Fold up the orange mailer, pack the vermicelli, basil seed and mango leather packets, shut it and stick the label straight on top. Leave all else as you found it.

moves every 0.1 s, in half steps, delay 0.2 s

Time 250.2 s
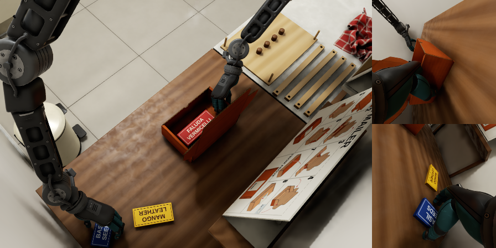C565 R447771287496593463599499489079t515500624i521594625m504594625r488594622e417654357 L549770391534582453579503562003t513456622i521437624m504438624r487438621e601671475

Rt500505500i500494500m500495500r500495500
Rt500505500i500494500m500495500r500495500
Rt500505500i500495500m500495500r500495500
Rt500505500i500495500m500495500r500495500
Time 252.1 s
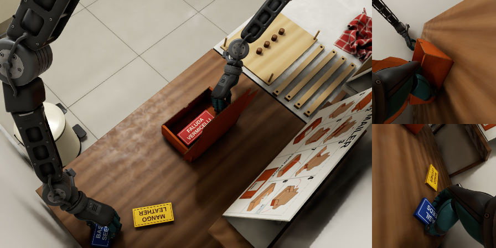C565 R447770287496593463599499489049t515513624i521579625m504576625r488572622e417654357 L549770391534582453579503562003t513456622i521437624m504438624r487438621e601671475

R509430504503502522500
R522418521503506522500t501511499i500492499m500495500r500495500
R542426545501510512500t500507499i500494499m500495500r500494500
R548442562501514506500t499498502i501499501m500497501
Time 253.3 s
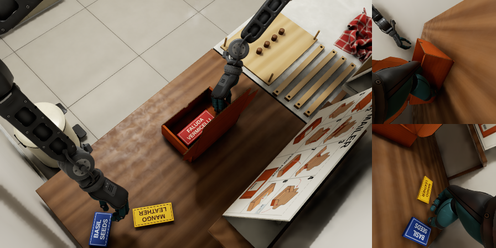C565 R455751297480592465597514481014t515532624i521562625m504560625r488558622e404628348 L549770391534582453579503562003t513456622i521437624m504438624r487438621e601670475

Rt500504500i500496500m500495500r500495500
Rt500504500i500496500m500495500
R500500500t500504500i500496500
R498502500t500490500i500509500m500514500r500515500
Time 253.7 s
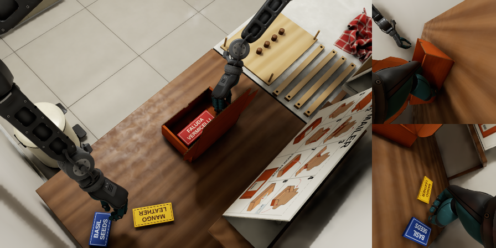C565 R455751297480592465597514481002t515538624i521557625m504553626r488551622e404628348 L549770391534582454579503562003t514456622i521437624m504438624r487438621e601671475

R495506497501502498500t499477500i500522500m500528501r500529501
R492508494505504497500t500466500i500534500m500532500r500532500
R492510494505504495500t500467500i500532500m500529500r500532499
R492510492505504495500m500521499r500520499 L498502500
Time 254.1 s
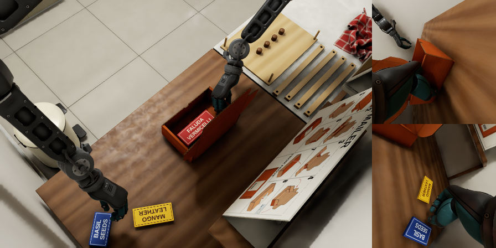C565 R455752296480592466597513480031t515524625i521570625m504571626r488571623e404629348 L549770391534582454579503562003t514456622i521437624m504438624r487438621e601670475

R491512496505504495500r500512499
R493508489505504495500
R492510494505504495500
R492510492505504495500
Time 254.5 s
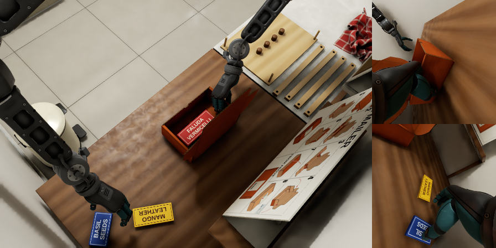C565 R453754295483594470597511478084t515497625i521596625m504596626r487596622e404631349 L549770391534582454579503562003t514456622i521437624m504438624r487438621e601671475

R492512494505504497500
R492510492505504497500
R492510494505502495500
R490510494505502495500
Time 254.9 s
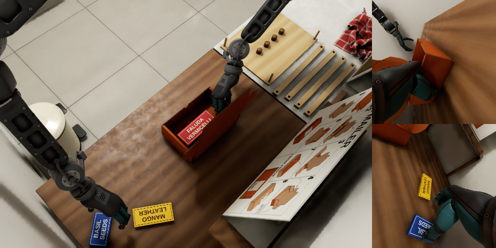C565 R452756294485596474597508475085t515497625i521596625m504597626r487597621e405633349 L549770391534582454579503562003t514456622i521437624m504438624r487438621e601671475

R492510494505504495500
R494510491505504495500
R492510494505504495500
R492510492503504497500
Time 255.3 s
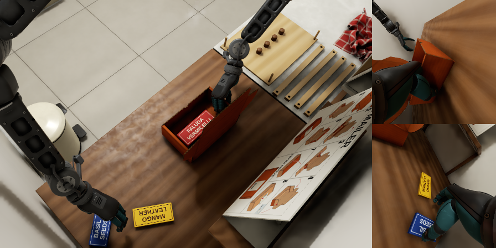C565 R450758293489597479596505473085t515497625i521596625m504597626r487597621e407636350 L549770391534582454579503562003t514456622i521437624m504438624r487438621e601671475

R492510494503504497500
R492510494505504495500
R490510494505504495500
R492510492505504495500
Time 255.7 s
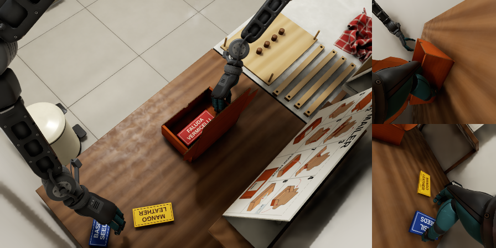C565 R449760291491598481596504471085t515497625i521596625m504597626r487597621e408639350 L549770391534582454579503562003t514456622i521437624m504438624r487438621e601671475

R494510493505504495500
R492512494505502495500
R493522496503502497500
R495534497
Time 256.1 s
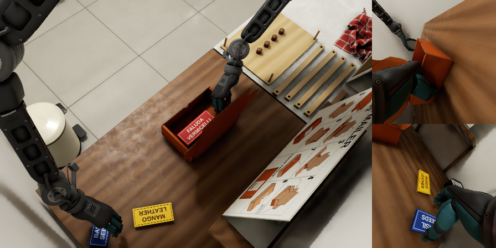C565 R447762290494599485595501469085t515497625i521596625m504597626r487597621e411642350 L548770391534582454579503562003t514456622i521437624m504438624r487438621e601671475

R500546498502502500500
R500544500
R500526500500500500500
R498508500
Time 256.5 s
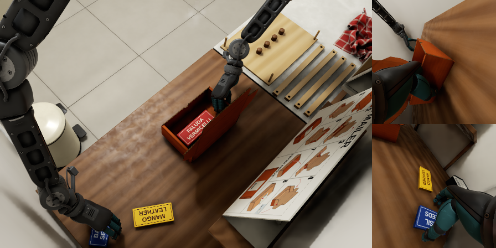C565 R447771290496599487595500467085t515497625i521596625m504597626r487597621e418650351 L548770391534582454579503562003t514456622i521437624m504438624r487438621e601671475

hold
Rt500504500i500495500m500495500r500495500
hold
Rt500504500i500495500r500495500
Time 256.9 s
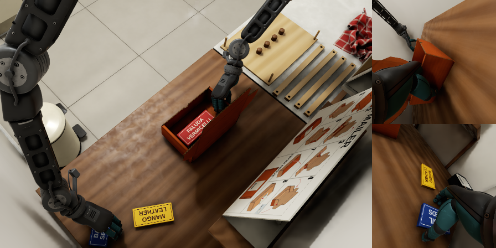C565 R447772289495599487595500468085t515497625i521596625m504597626r487597621e419651351 L548770391534582454579503562003t514456622i521437624m504438624r487438621e601671475

Rt500504500i500495500m500495500r500495500
Rt500504500i500495500m500495500r500495500
Rt500504500i500495500m500495500r500495500 Lt505467480
Rt500504500i500495500m500495500r500495500
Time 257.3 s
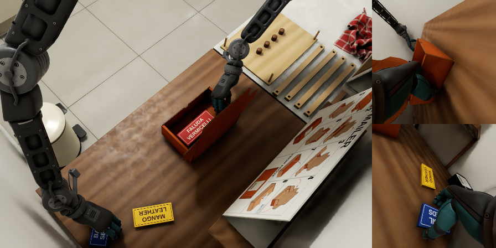C565 R447772290495599487595500468072t515502625i521589625m504590626r488590621e419651351 L548770391534582454579503562003t514456622i521437624m504438624r487438621e601671475

Rt500504500i500495500m500495500r500495500
Rt500504500i500495500m500495500r500495500
Rt500504500i500495500m500495500r500495500
Rt499499500i500495500m500495500r500499500
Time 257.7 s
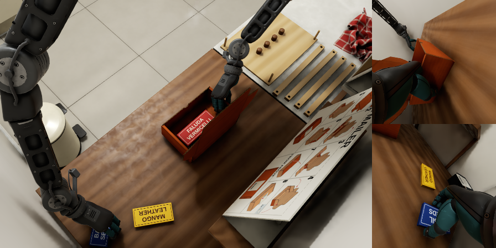C565 R447772290495599487595500468062t515507625i521583625m504584626r488584621e419651351 L548770391534582454579503562003t514456622i521437624m504438624r487438621e601671475

Ri500495500m500495500r500501500
Ri500495500m500500499
Ri500495500m500501500
Ri500495500
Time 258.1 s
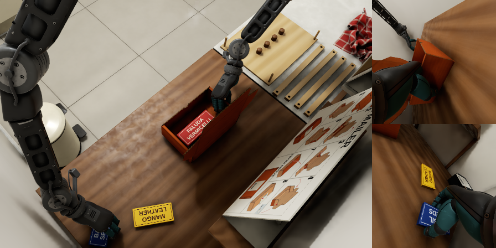C565 R447772290495599487595500468057t515506625i521576625m504579626r488583621e419651351 L548770391534582454579503562003t514456622i521437624m504438624r487438621e601671475

Rt500503500i500499500m500499500
Rt501510500i500496499m500496499r500499500
Rt501518499i499493498m500494499r500498500
Rt501518499i499491498
Rt501518498i499488498m500494499r500498500
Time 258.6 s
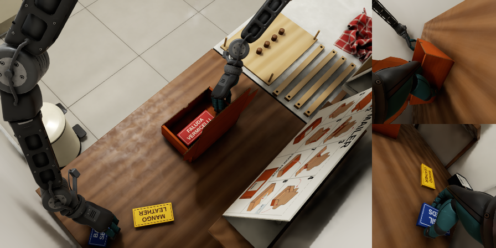C565 R446772290495599487595500468055t515507625i521575625m504579625r488583621e419651351 L548770391534582454579503562003t514456622i521437624m504438624r487438621e601671475

Rm500493499r500498500
Ri500487498r500498500
Rr500498500
R502486500501500504500
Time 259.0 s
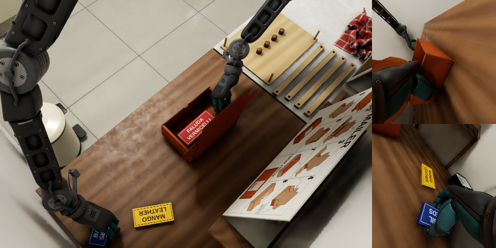C565 R447772290495599487595500468053t515508624i521574625m504578625r488581621e419651351 L548770391534582454579503562003t514456622i521437624m504438624r487438621e601671475

R506454501505500513500
R511426502507500521500t500518499i500489498r500498500
R518426516506502517500
R529442534504506509500
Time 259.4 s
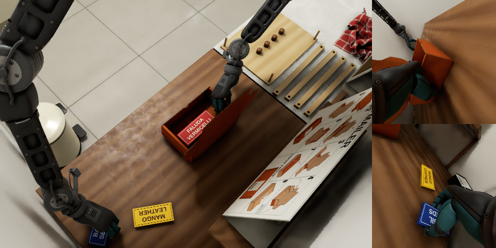C565 R447764290487599489594509468053t515508624i521574625m504578625r488579622e412640346 L548770391534582454579503562003t514456622i521437624m504438624r487438621e601671475

R536456545503508505500
R539460540500506502500 L500502502
R539464540500506500500
R536468545502506500500
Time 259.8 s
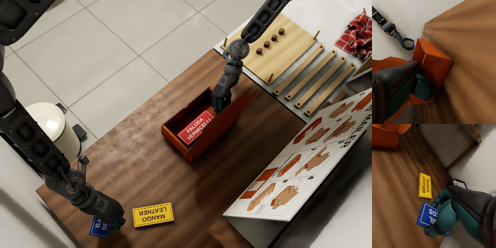C565 R453754296482598492592514464053t515508624i521574625m504578625r488579622e409624339 L548770391534582454579503562003t514456622i521437624m504438624r487438621e601671475

R539466550502508501500
R544466570502510501500
R548468585500512502500
R545478598502512501500
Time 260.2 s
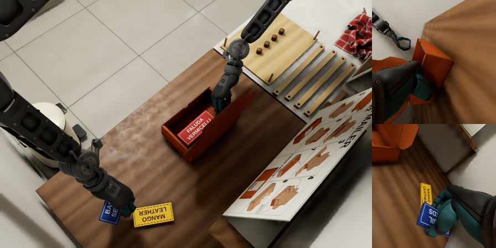C565 R461747306481598493590514459053t515508624i521574625m504578625r488579622e409616335 L548770391534582454579503562003t514456622i521437624m504438624r487438621e601671475

R543486601502512501500
R543494601502512501500t499519499m501494499r500498500
R550498597500512500500
R560500593500512500500
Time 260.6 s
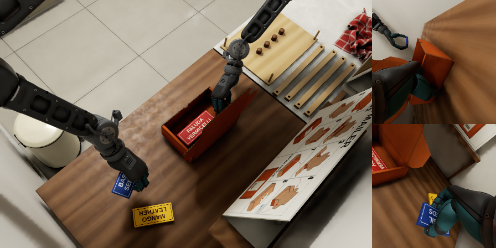C565 R470743326480598496586516451053t515508624i521574625m504578625r488579622e408617336 L548770391534582454579503562003t514456622i521437624m504438624r487438621e601671475

R570500586500512500500e539552484
R579500580500512502500
R584500574500512502500
R586502576502512501500
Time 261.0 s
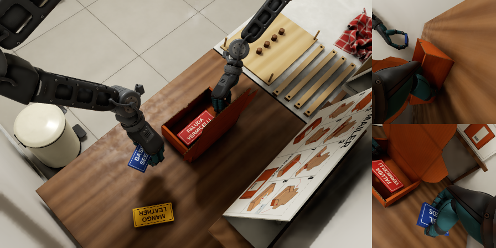C565 R483743344479598497581516444053t514508625i521574625m504578626r488578622e416628333 L548770391534582454579503562003t514456622i521437624m504438624r487438621e601671475

R588502573502512500500e574576498
R587500571500512500500e579576503
R585502572500512500500e581576513
R584504572500512500500t501519498r500498500e582574523
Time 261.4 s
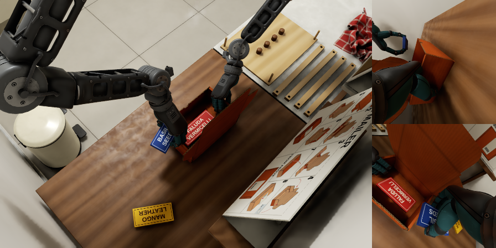C565 R501743359478598500576517437053t514508625i521574625m504578626r488578622e430644333 L548770391534582454579503562003t514456622i521437624m504438624r487438621e601671475

R575518562498512499500e575568531
R552544545492508494500e557558540
R527572526489504488500e538550544
R509594512484502483500e526542547
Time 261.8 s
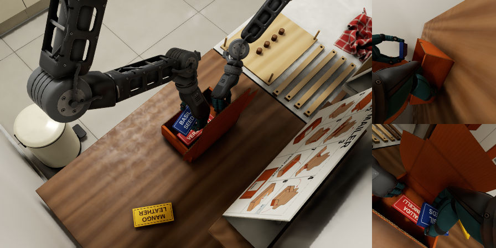C565 R517746373479598501570515430053t514508625i521574625m504578626r487577622e445658339 L548770391534582454579503562003t514456622i521437624m504438624r487438621e601671475

R501592506486500483500e521536544
R497570503491500490500e518524533
R498544499t501510500i499494499m500496499r500499500e513514518
Rt500501500i500499500m500499500r500499500
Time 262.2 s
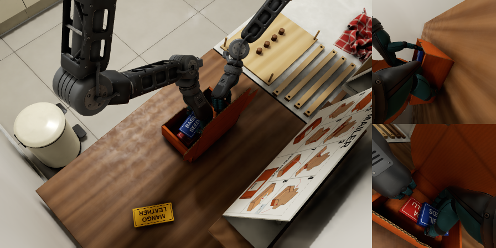C565 R520763375489599491570501429053t514508624i521574625m504578626r487577622e450665348 L548770391534582454578503562003t514456622i521437624m504438624r487438621e601670475

R500504500t500498500i500502500m500502500r500502500
Rt500497500i500504500m500504500r500505500
Rt500495500i500512500m500509500r500511500
Ri500512500
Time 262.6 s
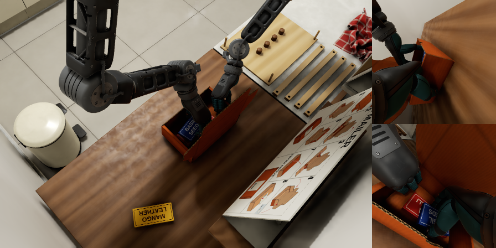C565 R519767375489599490570501429057t515506625i521576626m504579626r487578622e451666349 L548770391534582454578503562003t514456622i521437624m504438624r487438621e601670475

Rt500501500i500508500
Rt500504500r500501500
hold
hold
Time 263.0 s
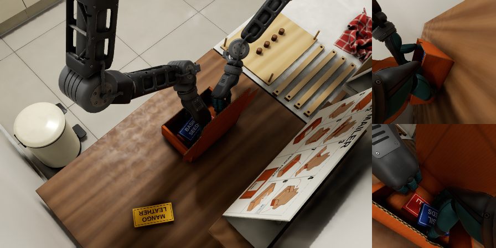C565 R519767375489599491570501429069t515503625i521587626m504587626r487588622e451666349 L548770391534582454578503562003t514456622i521437624m504438624r487438621e601670475

hold
Rt500501500
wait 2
R500454500
R498408500e470474468
R492390494m500499500e464464461
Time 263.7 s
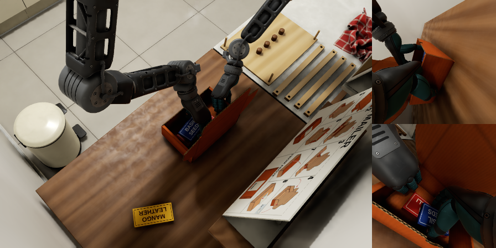C565 R520764375490599491570501429066t515506625i521587626m504587626r487587622e450665348 L549770391534582454578503562003t514456622i521437624m504438624r487438621e601670475

R484404485500502500500e460462464
R464430463504506499500e446452466
R443460444508510500500e434442467
R425484428511512502500e425430469
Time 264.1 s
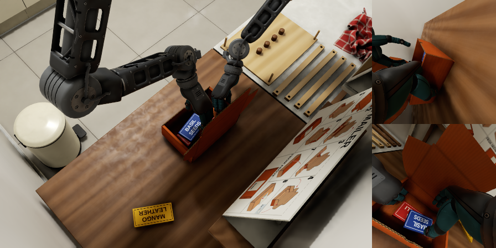C565 R516745372490599492569501427066t515506625i521587626m504587626r487587622e441657340 L549770391534582454579503562003t514456622i521437624m504438624r487438621e601671475

R418494419513514501500e422424476
R414500416513514501500e423420482
R414500416512514499500e429420488
R416502416512514499500e437422495
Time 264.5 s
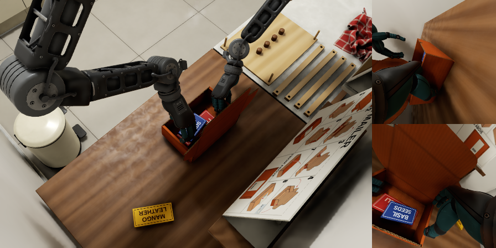C565 R498742354489599503561509421066t515506625i521587626m504587626r487587622e425642335 L549770391534582454578503562003t514456622i521437624m504438624r487438621e601671475

R421502414512516499500t500494500i500506500m500507500r500507500
R435502411510518500500t500490500i500510500m500511500r500510500
R451504409508520500500
R472506402506522501500
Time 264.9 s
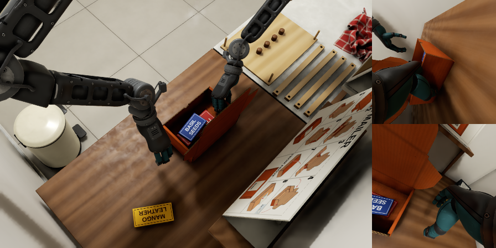C565 R484743339491599511553514416076t515501625i521593626m504592626r487593622e414627335 L549770391534582454578503562003t514456622i521437624m504438624r487438621e601671475

R489508398504524499500
R509510393502528500500
R523512391502530500500e537510473
R531512390500532500500
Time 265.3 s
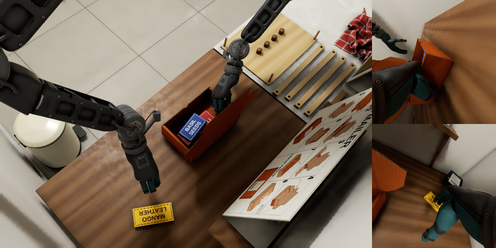C565 R481744319493599516537517409086t515496625i521597626m504597626r487597622e415625333 L549770391534582454578503562003t514456622i521437624m504438624r487438621e601671475

R530512394500530500500
R517508434500520500500
R506502474
hold
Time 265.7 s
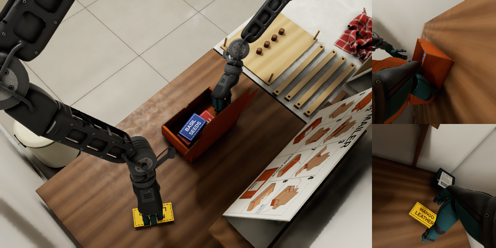C565 R487747299497598518519518403086t515496625i521597626m504597626r487597622e423628328 L549770391534582454579503562003t514456622i521437624m504438624r487438621e601671475

hold
R500540500485500499500m500501500
R500578500474500496500t500505501i500498501m500499500
R502594508476500495500t500499500i500501500m500501500e540574519
